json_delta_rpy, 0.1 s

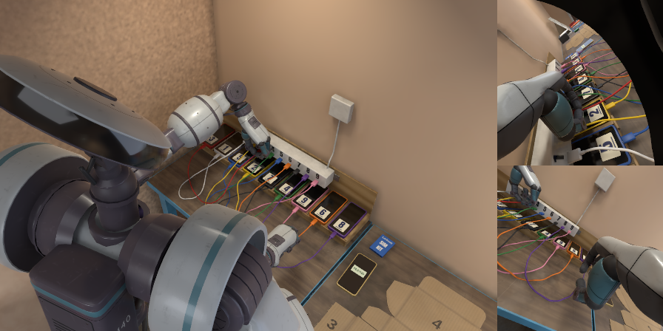R 393 -193 106, 32 -12 -94, 89 -30 34, 5, tips 24 40 134, 26 76 136, 8 54 92. L 739 51 96, 4 -3 -100, 26 96 -2, 0, tips 25 -48 132, 28 -67 135, 9 -54 87. Base. Camera -256 -379 1177, 62 29 -72, 41 -91 -1

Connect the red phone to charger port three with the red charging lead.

{"left": {"position": {"x": -0.4, "y": -1.8, "z": 0.5}, "rotation": {"roll": 0.1, "pitch": 1.0, "yaw": -1.6}}}
